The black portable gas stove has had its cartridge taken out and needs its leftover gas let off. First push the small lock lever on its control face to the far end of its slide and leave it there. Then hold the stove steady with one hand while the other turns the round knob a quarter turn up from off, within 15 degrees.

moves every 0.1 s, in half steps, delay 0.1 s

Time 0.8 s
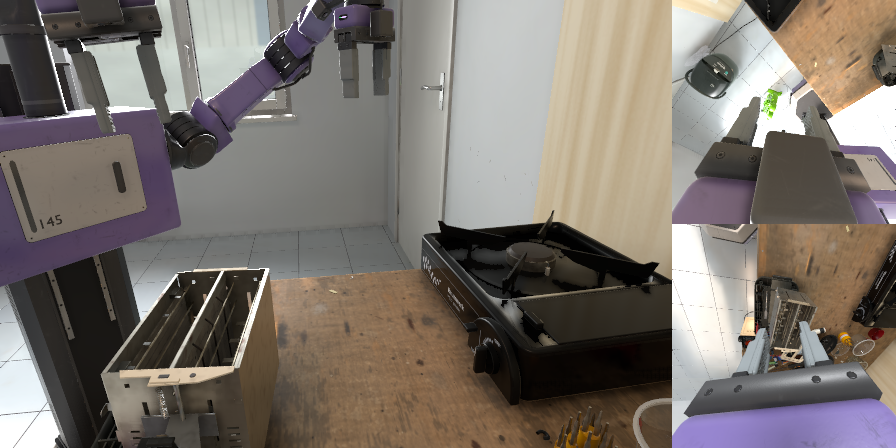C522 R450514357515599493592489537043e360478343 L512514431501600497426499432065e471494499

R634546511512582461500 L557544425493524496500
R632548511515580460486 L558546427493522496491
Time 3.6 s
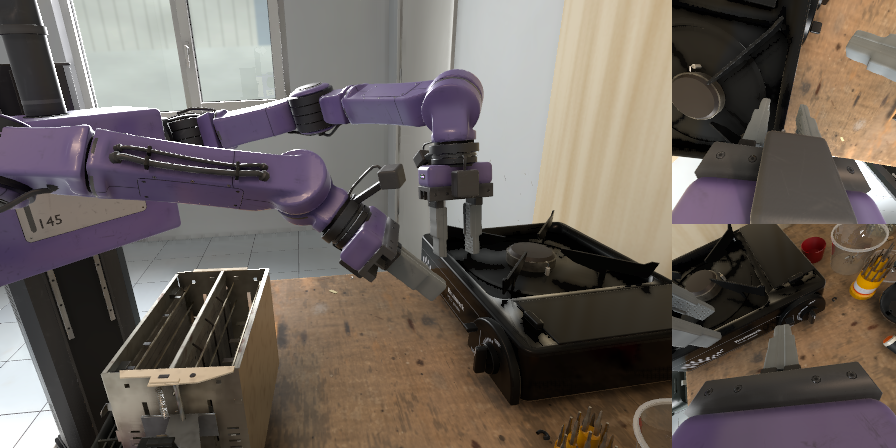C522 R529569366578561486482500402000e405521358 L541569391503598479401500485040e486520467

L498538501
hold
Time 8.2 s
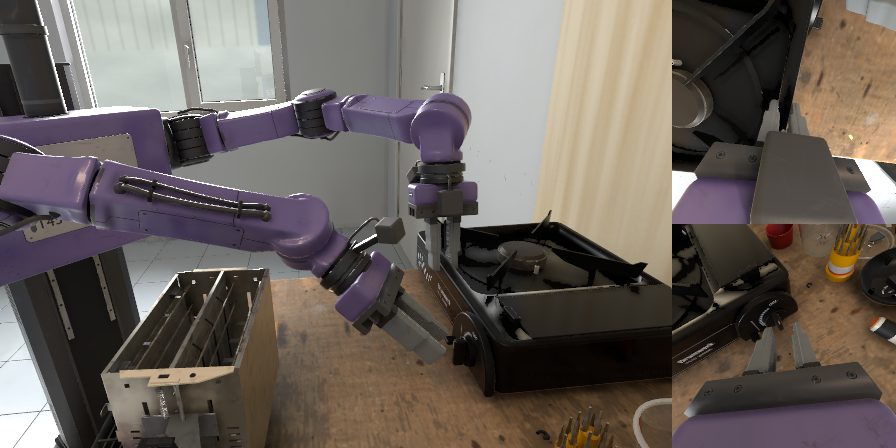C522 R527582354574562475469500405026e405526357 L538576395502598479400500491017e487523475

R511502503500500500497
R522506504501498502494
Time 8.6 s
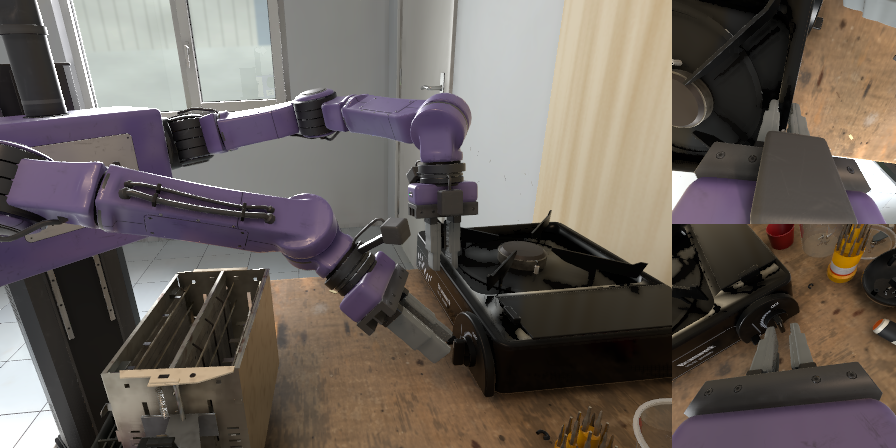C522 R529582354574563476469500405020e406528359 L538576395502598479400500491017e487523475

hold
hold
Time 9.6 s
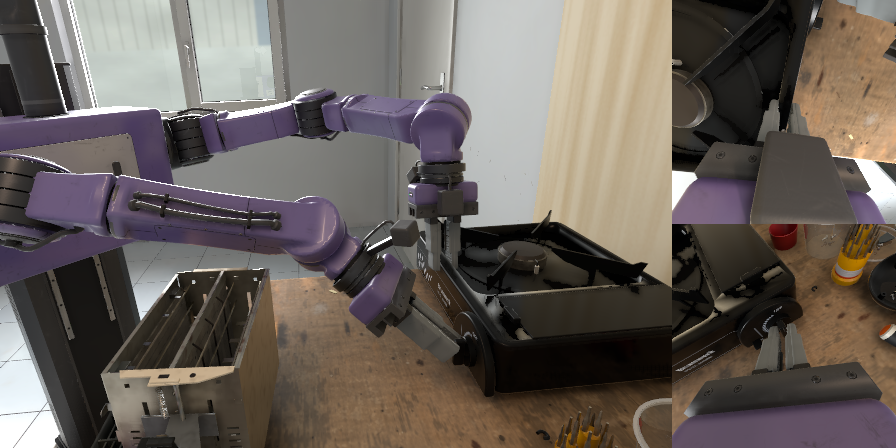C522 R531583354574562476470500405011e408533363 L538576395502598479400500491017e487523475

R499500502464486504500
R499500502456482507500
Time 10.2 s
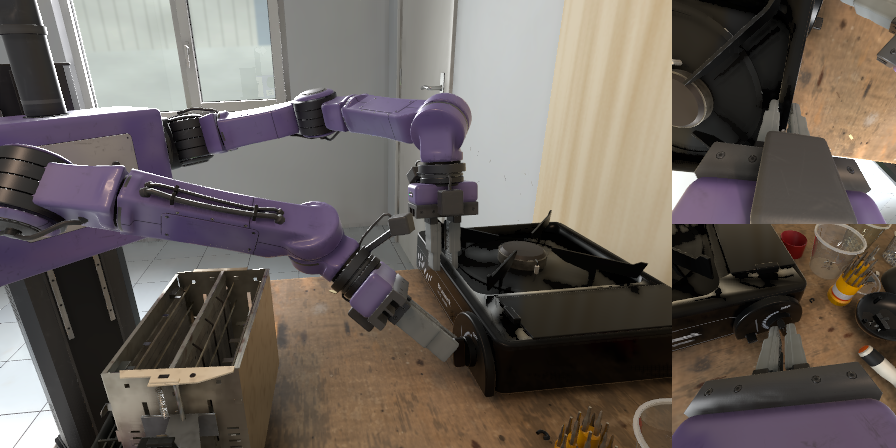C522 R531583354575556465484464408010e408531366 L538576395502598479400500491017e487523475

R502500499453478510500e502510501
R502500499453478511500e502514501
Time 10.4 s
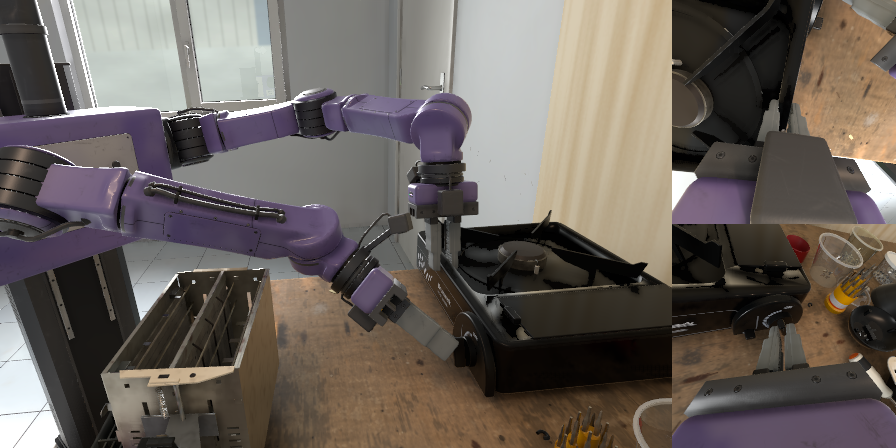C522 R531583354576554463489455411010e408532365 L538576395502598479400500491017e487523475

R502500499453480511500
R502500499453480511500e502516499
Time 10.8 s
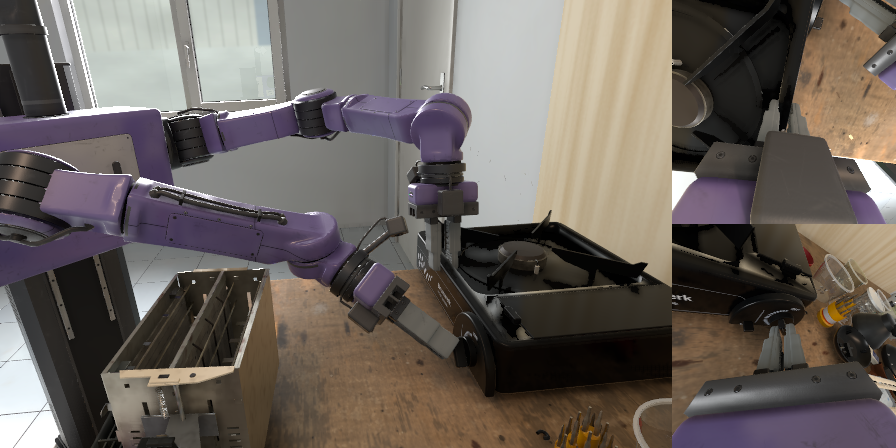C522 R531583354577548459502433426009e408533366 L538576395502598479400500491017e487523475

R502498499453482511500
R502498499451482512500e502516499
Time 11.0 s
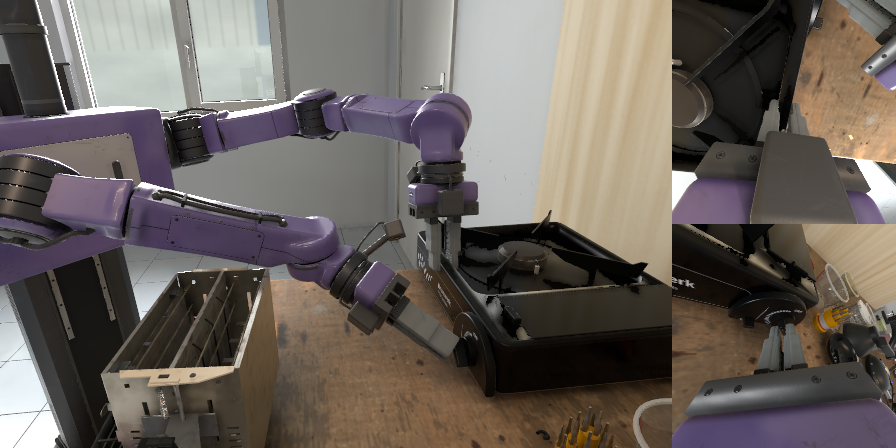C522 R531583354578545457508424435009e408534365 L538576395502598479400500491017e487523475

R502498499451480512500
R502498499452480514500e498516494 Le500502500
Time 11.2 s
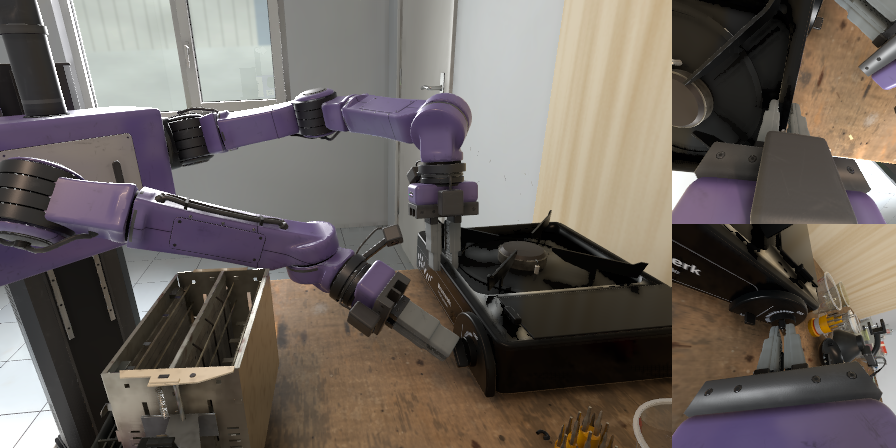C522 R531583354579541454513417446009e408535366 L538576395502598479400500491017e487523475

R501498498452480514500
R501496498452482514500e498516494
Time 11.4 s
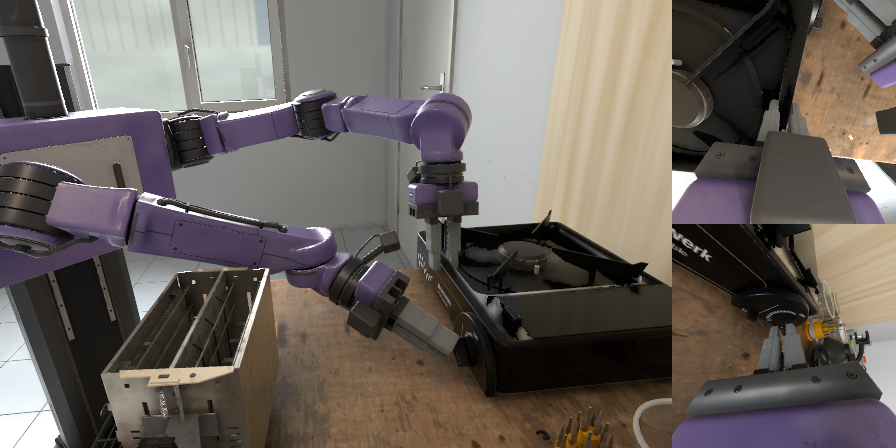C522 R531583354580538453518411459009e408536366 L538576395502598479400500490017e487524475

R502496499450482513500
R502496499451484512500
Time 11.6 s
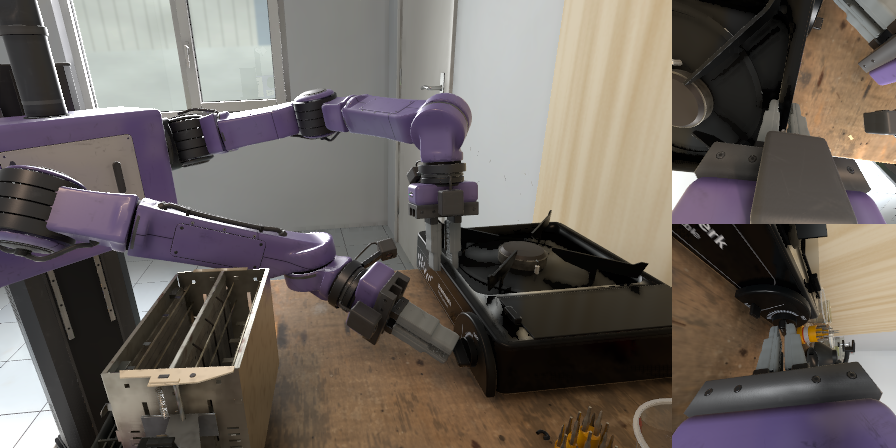C522 R531583354581534453523407472010e408537365 L538576395502598479400500490017e487523475

R502496499453484511500e499514498
R502496499459486508500
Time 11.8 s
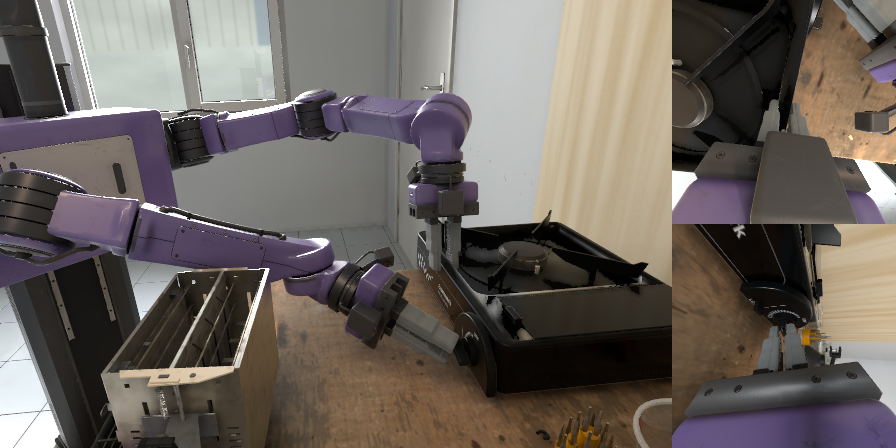C522 R531583354582530452527405486010e408538365 L538576395502598479400500490017e487524475

R502496499471490506500
hold
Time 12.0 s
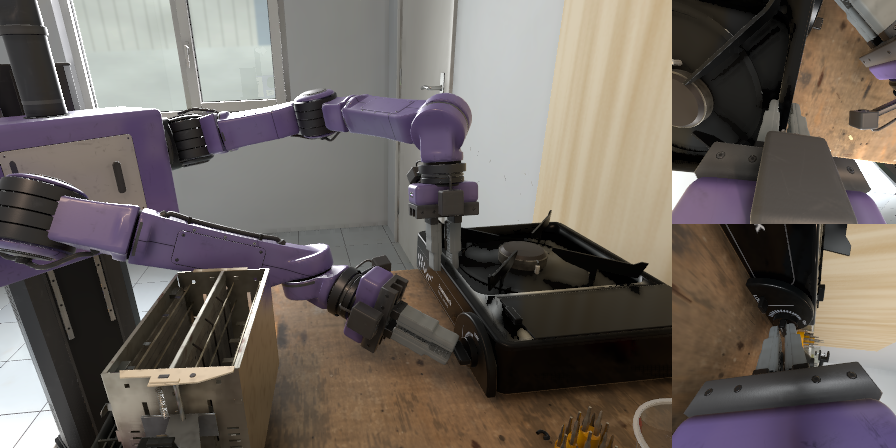C522 R531583354583527452529404498010e408539365 L538576395502598479400500490017e487523475

hold
hold
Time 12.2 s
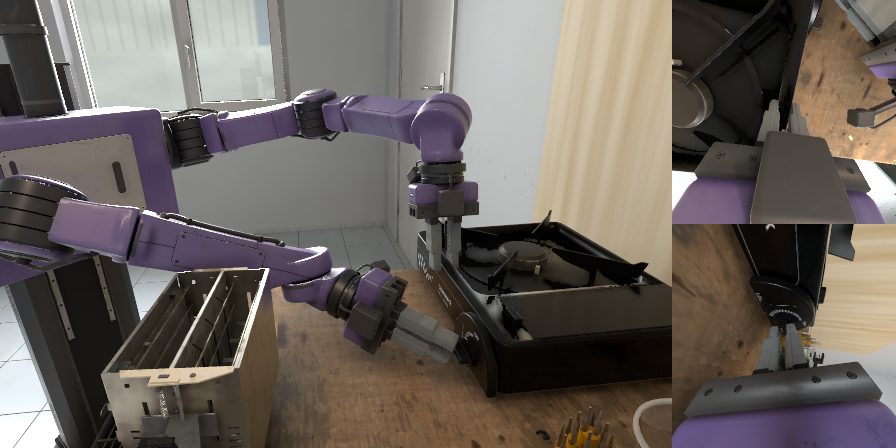C522 R531583354584526452531405502010e408540365 L538576395502598479400500490017e487523475

hold
R500496500498500499516 L498500501500502500519
hold
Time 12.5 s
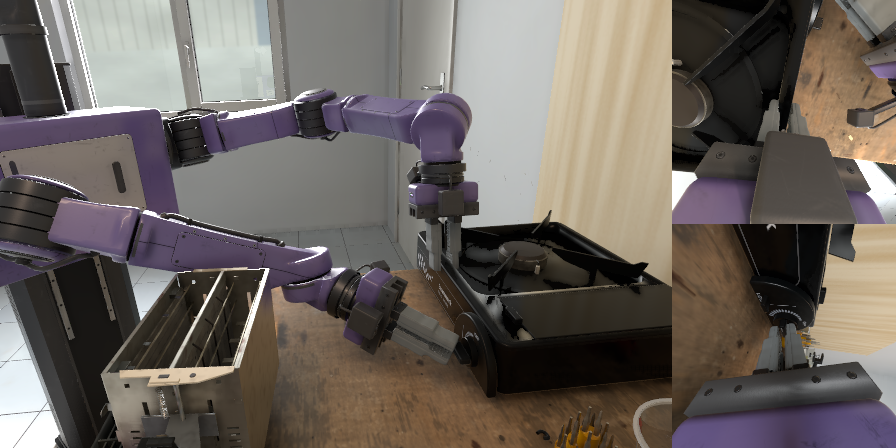C522 R531583354584526452531405502010e408540365 L538576395502598479400500490017e487523475

hold
L498500501
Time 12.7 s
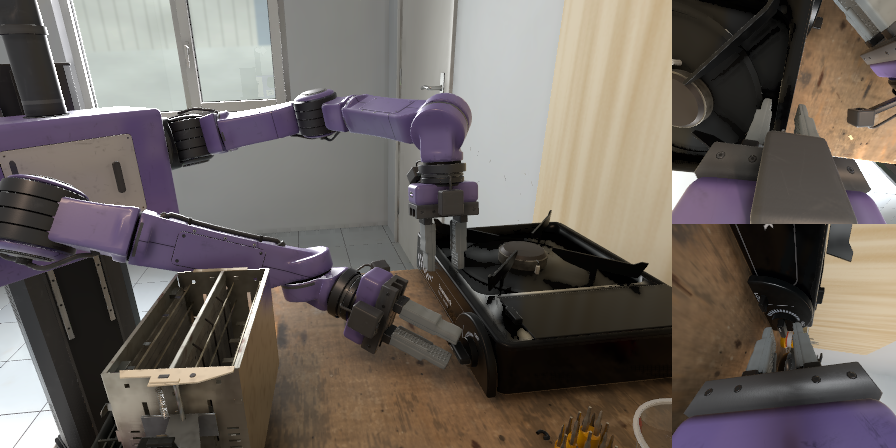C522 R531583354584525452530405503026e408540365 L538576395502598479400500491036e487523475

R494498502 L500492500
R483490507 L498480501
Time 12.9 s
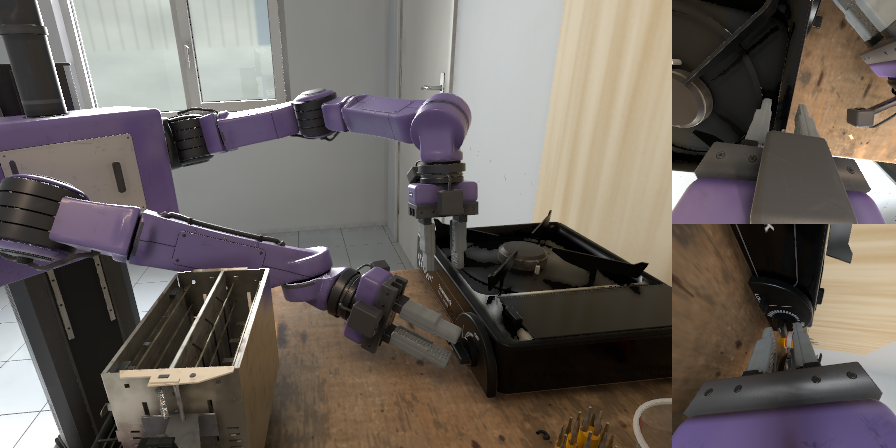C522 R531583354584525452530405503026e408539365 L538576395502598479400500491036e487523475

R471472515 L498458501
R458448521e484430453 L496432499
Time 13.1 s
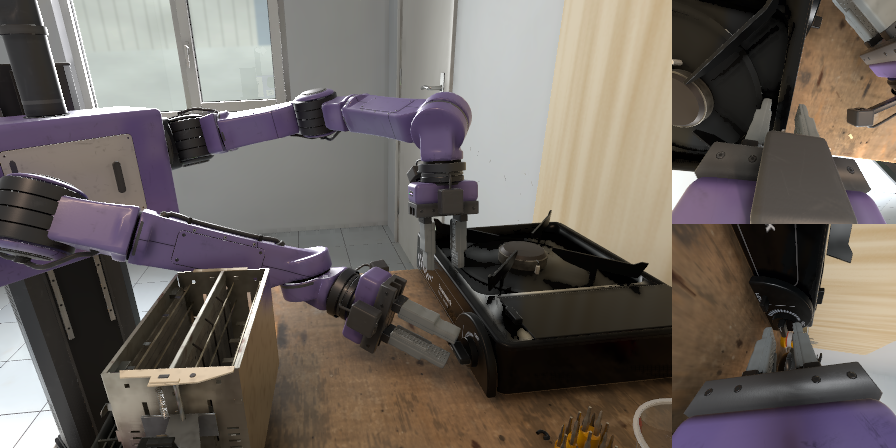C522 R530582355584525452530405503026e408536363 L538575395502598479400500491036e487522475

R456428519e478418452 L491414498
R459412516e478416461 L487402498
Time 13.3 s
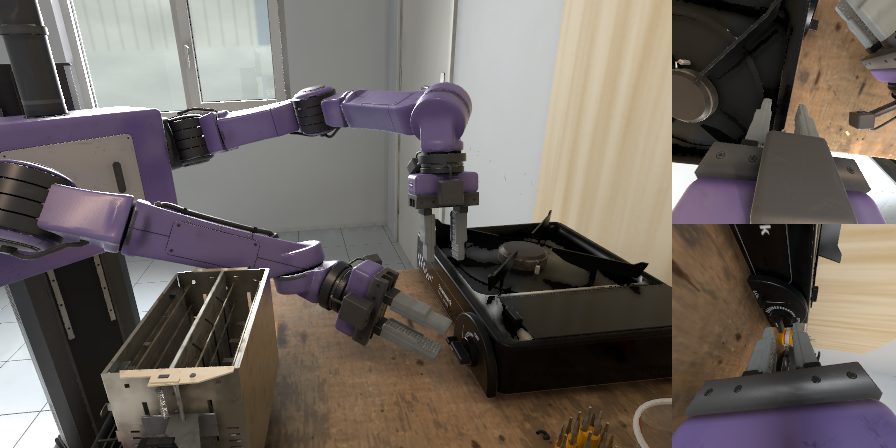C522 R528579356584525452530405503026e407533361 L538571395502598479400500491036e487521475

R467408509 L483406499
R477412507 L481416499
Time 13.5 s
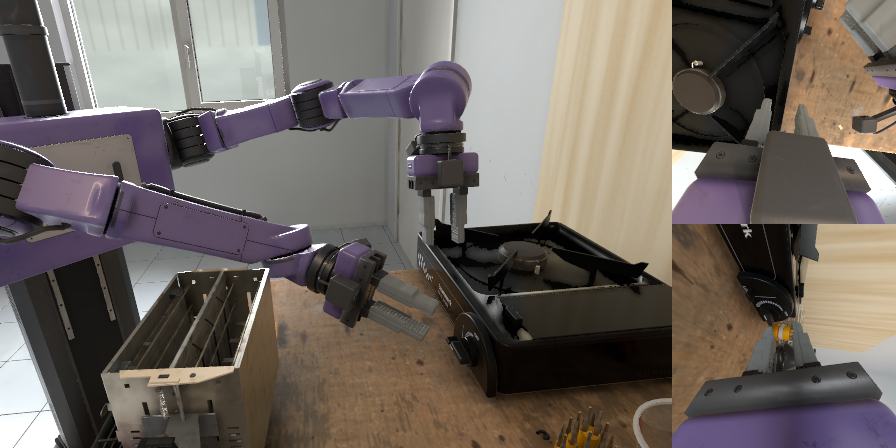C522 R524573357584525452530405503026e405526357 L537563395502598479400500491036e486518474

R486432502 L483438499
hold
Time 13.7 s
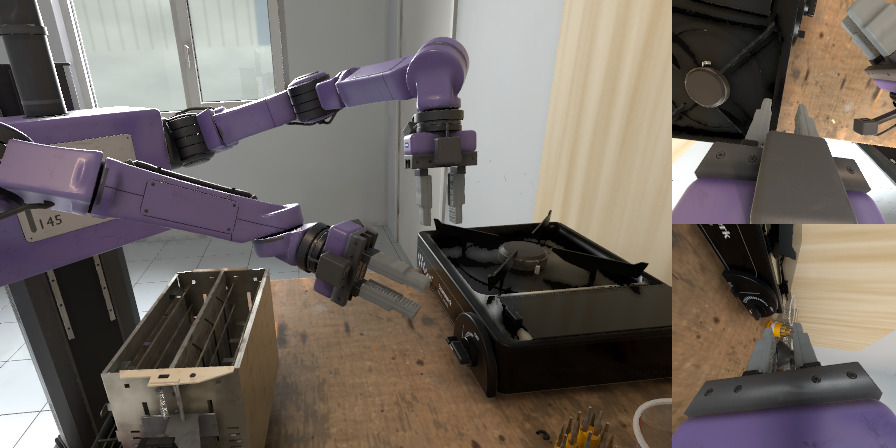C522 R522565358584525452530405503026e403520355 L535556395502598479400500491036e485514474

R498484499 L496486499
hold
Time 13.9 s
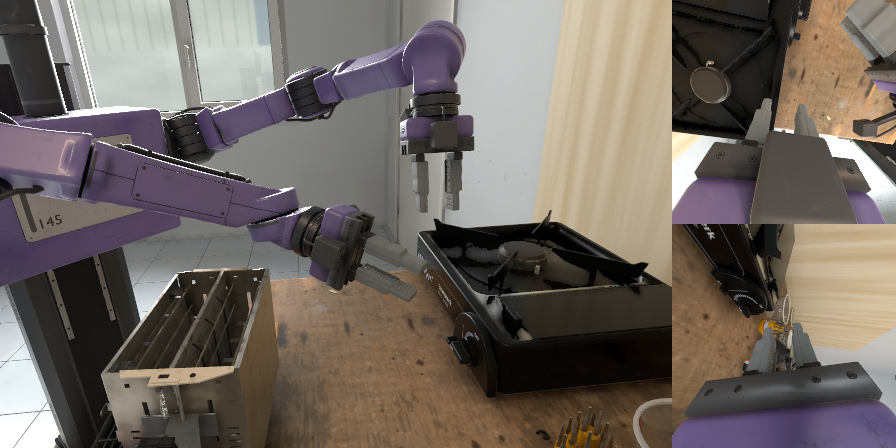C522 R521561358584525452530405503026e402517354 L534551395502598479400500491036e485513474

hold
R500498500
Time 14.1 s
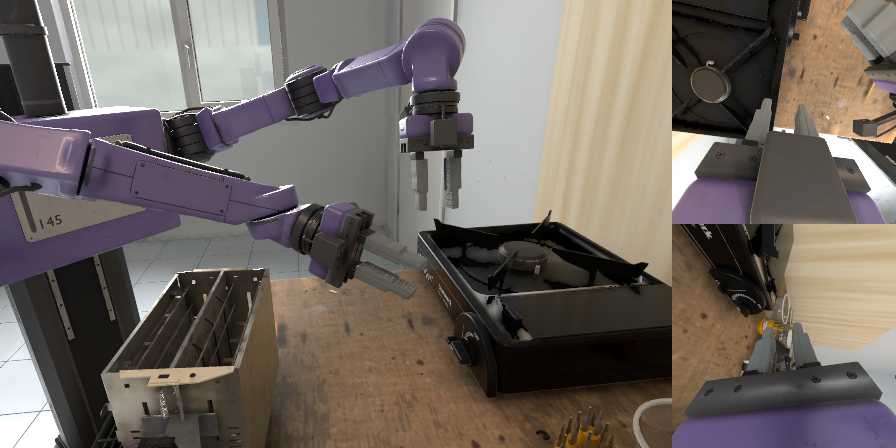C522 R521560358584525452530405503026e402517354 L534551395502598479400500491036e485512474

hold
hold
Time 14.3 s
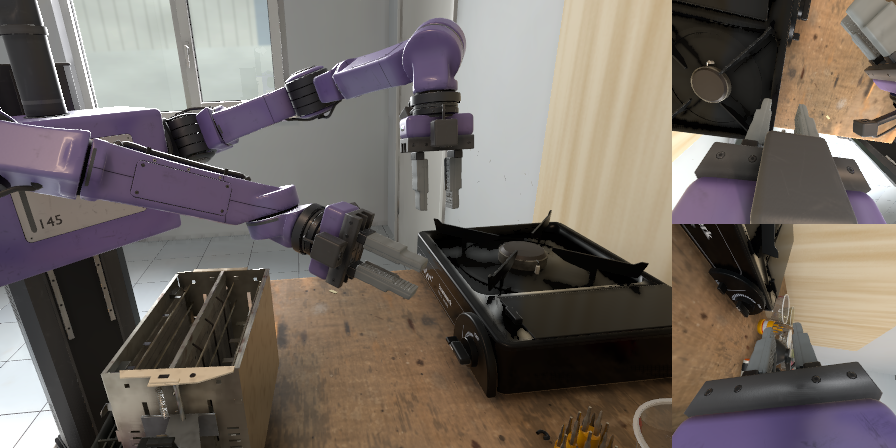C522 R521560358584525452530405503026e402517354 L534551395502598479400500491036e485512474

hold
hold
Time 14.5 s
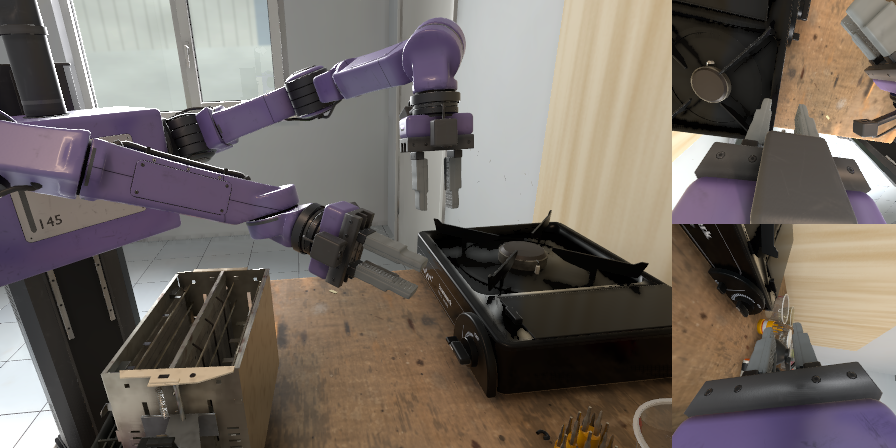C522 R521560358584525452530405503026e402517354 L534551395502598479400500491036e485512474

hold
hold
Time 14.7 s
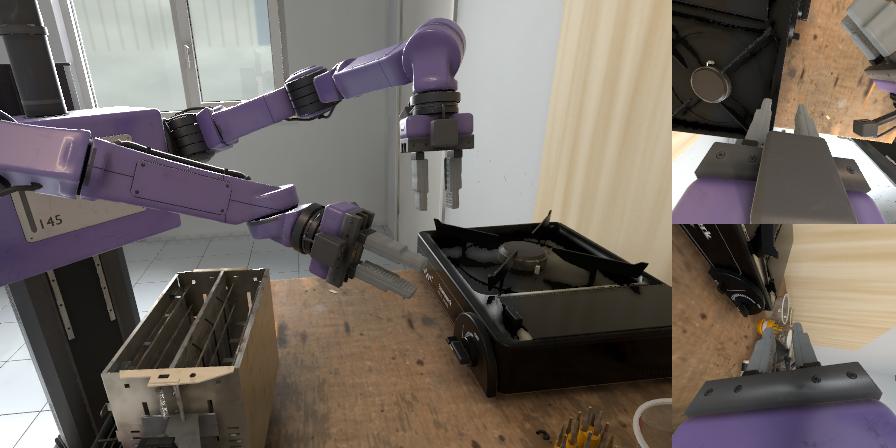C522 R521560358584525452530405503026e402517354 L534551395502598479400500491036e485512474

hold
hold
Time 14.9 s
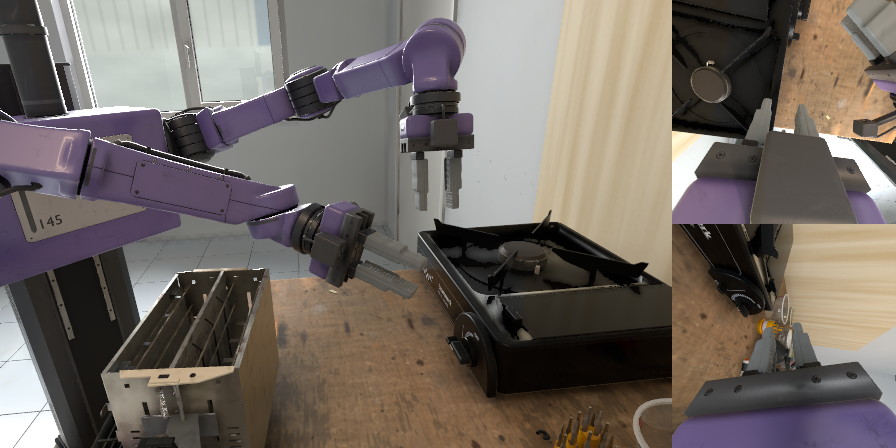C522 R521560358584525452530405503026e402517354 L534551395502598479400500491036e485512474

done
